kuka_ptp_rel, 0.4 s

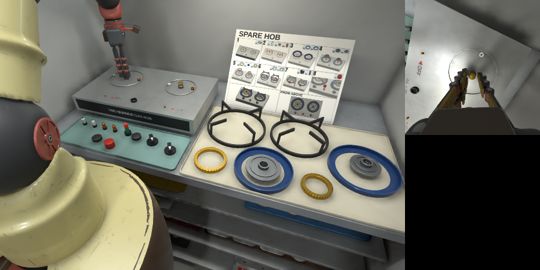R joints -19 43 21 60 1 56 -91, 732 240 923, -1 0 -100, 94 33 -1, 26. Torso joints 250. Base. Camera -120 -295 1381, 73 17 -66, 22 -98 -1

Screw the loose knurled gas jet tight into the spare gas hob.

PTP_REL {A1 -0.01, A2 -0.29, A3 0.24, A4 0.24, A5 -0.06, A6 -0.43, A7 -30.70}
GRIP(7.9)
